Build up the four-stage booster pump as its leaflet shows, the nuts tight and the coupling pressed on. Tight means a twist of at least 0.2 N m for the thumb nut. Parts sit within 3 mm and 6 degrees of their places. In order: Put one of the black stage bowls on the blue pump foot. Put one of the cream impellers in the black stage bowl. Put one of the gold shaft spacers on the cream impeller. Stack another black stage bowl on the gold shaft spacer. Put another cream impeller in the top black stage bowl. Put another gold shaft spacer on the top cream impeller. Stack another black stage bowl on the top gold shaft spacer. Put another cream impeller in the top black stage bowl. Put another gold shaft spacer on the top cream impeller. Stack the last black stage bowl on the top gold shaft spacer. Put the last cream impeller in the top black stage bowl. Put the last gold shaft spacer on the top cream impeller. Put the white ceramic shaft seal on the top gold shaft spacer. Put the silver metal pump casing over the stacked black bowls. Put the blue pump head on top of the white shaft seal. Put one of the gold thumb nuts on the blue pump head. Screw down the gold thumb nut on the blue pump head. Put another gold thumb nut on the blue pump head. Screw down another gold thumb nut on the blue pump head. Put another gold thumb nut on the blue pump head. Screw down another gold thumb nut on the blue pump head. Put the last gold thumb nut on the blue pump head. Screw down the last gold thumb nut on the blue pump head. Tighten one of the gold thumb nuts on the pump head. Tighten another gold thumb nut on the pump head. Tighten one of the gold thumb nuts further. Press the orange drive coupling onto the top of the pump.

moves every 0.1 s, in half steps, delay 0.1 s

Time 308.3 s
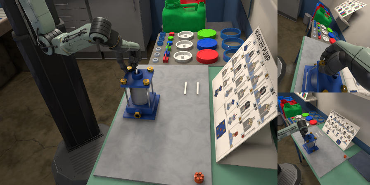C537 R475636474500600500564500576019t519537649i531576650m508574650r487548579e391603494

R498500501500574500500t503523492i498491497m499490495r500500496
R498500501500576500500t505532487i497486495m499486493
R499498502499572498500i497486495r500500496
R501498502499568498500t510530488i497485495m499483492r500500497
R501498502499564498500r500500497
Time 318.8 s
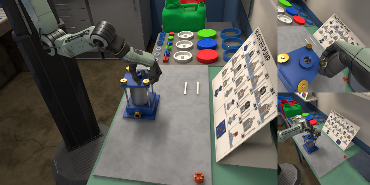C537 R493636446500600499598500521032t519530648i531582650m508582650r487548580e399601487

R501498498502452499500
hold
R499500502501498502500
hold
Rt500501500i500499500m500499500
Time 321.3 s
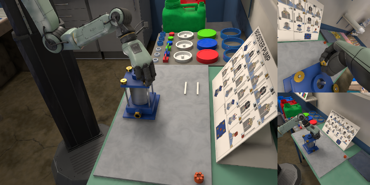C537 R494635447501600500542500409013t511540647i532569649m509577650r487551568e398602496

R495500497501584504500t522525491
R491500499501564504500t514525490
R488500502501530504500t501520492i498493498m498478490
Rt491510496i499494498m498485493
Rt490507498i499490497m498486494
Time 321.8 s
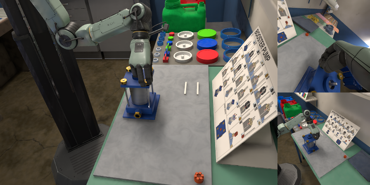C537 R495635445502600499479499402000t533559640i530567648m509572649r487551567e413598494

Rt493506498m499488495
Rt491502500i499492497m500491496r500500501
R493500511503498503500t491488505i499500499m500499499r500498506
R495502512503494503500t489475507i500509500m500508500r500500508
R495502512t488471508i500511501m500511501r500498510
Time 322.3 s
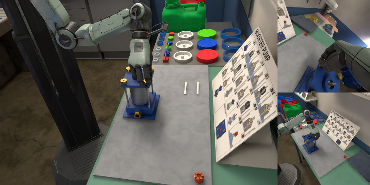C537 R494635445501600499479499402000t535559641i530570649m508571649r487551569e414598494

R493504511502494501500t487469508i501509501m500511501
R492510509503494503500t485473505m500505501r500498504
R496504501501474502500t490488501m500501500
R499502498501442502500t497500500
R498502499500424500500t501505500
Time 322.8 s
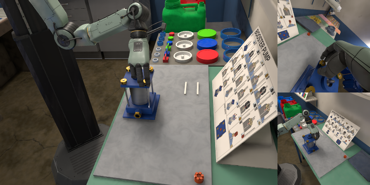C537 R494635447500600500490500400038t518525649i531581650m508583650r487548579e410599495

R496498499500422500500t502505499
R497498503502426499500
R501500502501430498500
R500502500499434498500
R499500498499436498500
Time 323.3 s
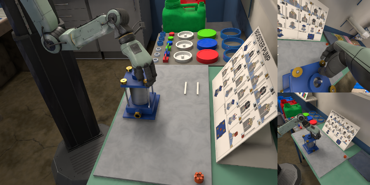C537 R493635447499600500557500418033t519530648i531581650m508582650r487548580e395603496

R498500499502438499500
R498500501502438499500
R500500500501438498500
R501500498501438498500
R501500498500450500500
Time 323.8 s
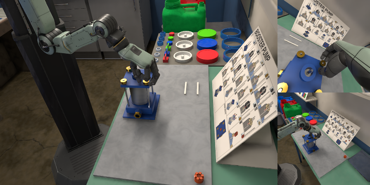C537 R493635447500600500594500465033t519530648i531581650m508582650r487548580e392603494

R499500498500476500500
hold
hold
hold
R500500500500502500500t500502500i500496500m500497500
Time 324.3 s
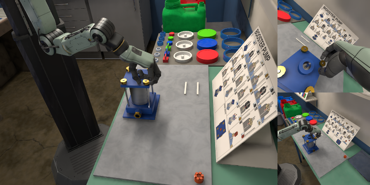C537 R493635446500600500599500487033t519530648i531581650m508582650r487548580e394603492

R500500500500504500500t500505500i500493500m500494500
R500500500500504500500t500508500m500491500
R500500500500510500500t500510500i500494499m500495500
R501500502500530500500t500503500i500499499m500495500
R501500502500550500500t501502499i499496499m500497499
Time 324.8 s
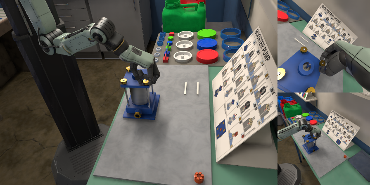C537 R493636446500600500598500483019t519537648i531576650m508575650r487548580e394603492

R500500500500560500500t503515495i498490497m500491496r500501497
R499500502500562500500t505527490i497485495m499487493r500500496
R499500502500562500500t506530489i497485495m499484493
R500500500500564500500t508530488i498485495m499483492r500500497
R500498500499564502500t509529489r500500497
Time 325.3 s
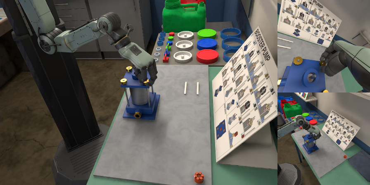C537 R493636447501600501575500434016t515539647i531572649m508575650r487548576e392603496

R499498498499566502500t510528489r500500497
R499498498501570502500t512528490i496488496m499482492r500501497
R498498499501576502500r500501497
R496498499501580502500t517527490i496491497r500501497
R493500498501582502500t520526491i497493497r500501497
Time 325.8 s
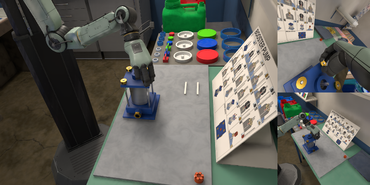C537 R494636447501600500519500402012t508541646i532568649m509577650r487549571e403601495

R491498499501558502500t524524492i497495498m498482493
R487500498501524504500t514523492i498498499m497481492r500501498
R484500501t502519493i499496499m497475489r500502499
Rt493513495i499492497m498483493
Rt494506498
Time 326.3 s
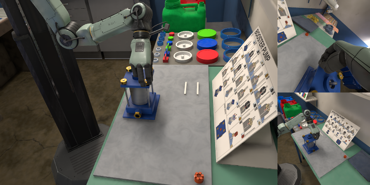C537 R495635445501600499479499402000t532557642i529565648m508574650r487551568e414598494

Rt492499501i499497499m500490496r500499502
Rt490485505i500506500m500500499r500497507
Rt488473507i501513501m500509500r500499508
Rt488471508i501513501m500510500r500497508
Rt486468508m500509501r500499506
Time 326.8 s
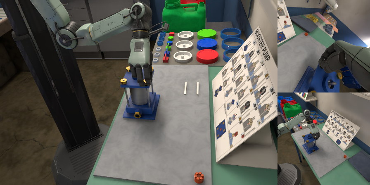C537 R494635445501600499479499402000t534558641i530571649m508574649r487550572e414598494

Rt484473504m500503500
Rt492490500
Rt499502499
Rt502507500
R500498500t503506500
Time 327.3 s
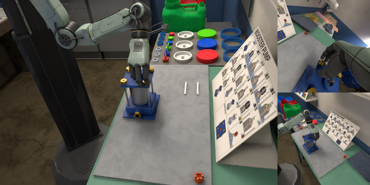C537 R494636447500600500479500402039t517524649i531582650m508583649r487549580e414598494

R501484502
R501468504
R500468508500490500500
R502478512500478500500
R502486514500470500500
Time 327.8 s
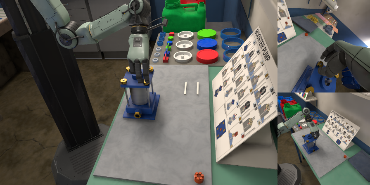C537 R494630448500600500482500402034t519529649i531582650m508583649r487549580e414598494

R502490514500466500500
R502494514500464500500
R504496513500464500500
R502498514500466500500
R502500514502466499500
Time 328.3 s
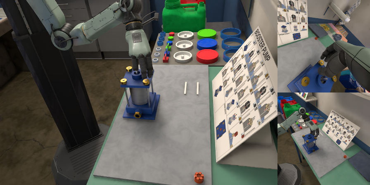C537 R495628451500600500514500401034t519529649i531582650m508583649r487549580e407600496

R502500514502466499500
R503500516499466498500
R503500516499464498500
R502500514500464500500
R502500512500466500500
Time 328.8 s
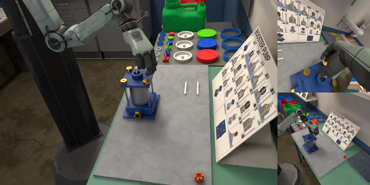C537 R496627456500600500547500412034t519529649i531582650m508583649r487549580e399602497

R502500512502466499500
R502500512502464499500
R502500512499464498500
R502500512499466498500
R502500512502466499500
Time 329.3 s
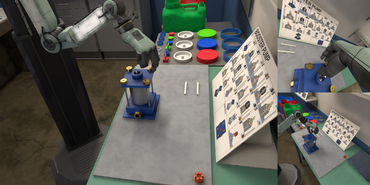C537 R496628459500600500574500433034t519529649i531582650m508583649r487549580e394603497

R504500511502466499500
R503500510500466500500
R501500510500464500500
R501500510502464499500
R502500508502466499500
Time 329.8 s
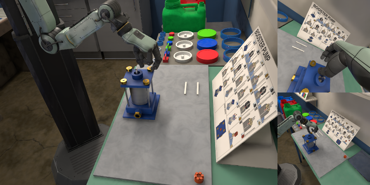C537 R497628462500600500591500459034t519529649i531582650m508583649r487549580e392603497

R502500508500466500500
R501500510500464500500
R500500508500464500500
R502500508502466499500
R502500508502466499500
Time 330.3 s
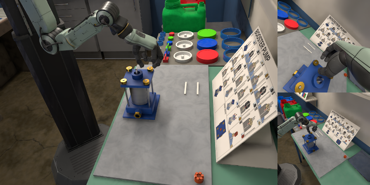C537 R497628465500600499600500496034t519529649i531582650m508583649r487549580e394603495

R502498506500466500500
R500500506500466500500
R502500506500464500500
R502500506501464502500
R501500504502466501500
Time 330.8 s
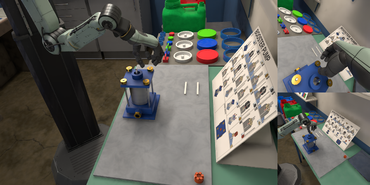C537 R498628467501600499595500530034t519529649i531582650m508583649r487549580e399602491

R501500504502466499500
R501498504500466500500
R499498504501466502500
R500500506501470502500
R502502508500478500500
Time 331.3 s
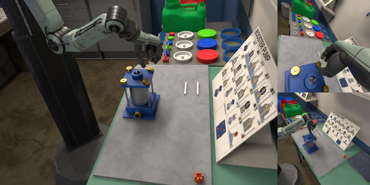C537 R498627468500600500580500560034t519529649i531582650m508583649r487549580e406600486

R502500506500488500500
hold
hold
hold
hold
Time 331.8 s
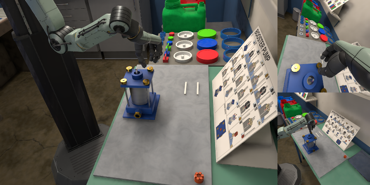C537 R498628470500600500573500568034t519529649i531582650m508583649r487549580e409599485

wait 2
R500512500
R500524500
R500528500
R500526500
R500522500
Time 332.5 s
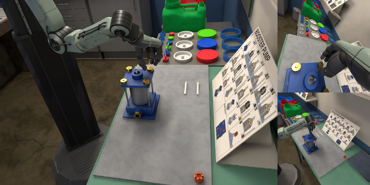C537 R498632469500600500573500568034t519529649i531582650m508583649r487549580e408599485

R500516500
hold
hold
hold
R500500500500502500500t500504500i500496500m500497501
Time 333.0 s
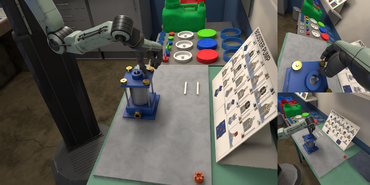C537 R498635470500600500573500568034t519529649i531582650m508583649r487549580e407599486

R500500500500504500500t500507500i500492500m500494501
R498500501500504500500t500510500i500490500m500491500
R498500501500510500500t500505500i500494500m500494500
R500500500500536500500t500504500i500499500m500499500
R498500501500564500500t501506498i499495498m500496498
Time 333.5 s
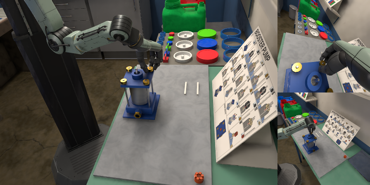C537 R498635470500600500579501561019t519537649i531574651m508576651r487549580e406600487

R498500501499572498500t502518494i498490497m500491496r500500497
R500500500499568498500t504528489i497484494m499486493r500500496
R500500500499566498500t506530488i497483494m499484493
R501498498500564500500t509530488r500500497
R501498498498562501500t511530488r500500497
